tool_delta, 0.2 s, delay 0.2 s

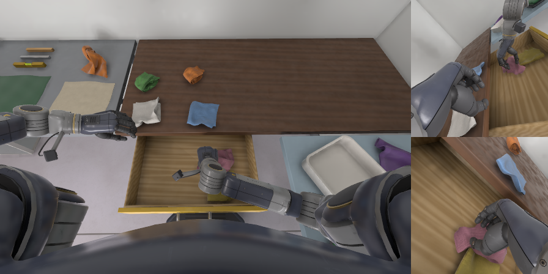R -8 676 221, 0 100 0, -11 0 99, 31, tips 15 23 124, 21 70 126, 3 69 126, -12 68 122, -28 71 109. L -268 519 265, 38 92 9, -90 39 -21, 24, tips 15 -27 124, 21 -66 125, 4 -67 125, -12 -67 121, -27 -68 109. Base. Head 0 63. Camera 1413, 0 89 45, 100 0 0

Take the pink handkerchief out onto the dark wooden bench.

R504495513501500500499t500501500i500499500m501500500r500502500l500500500 L500500500500500500499t500501500r500500500l500500500 B500500500 E500500
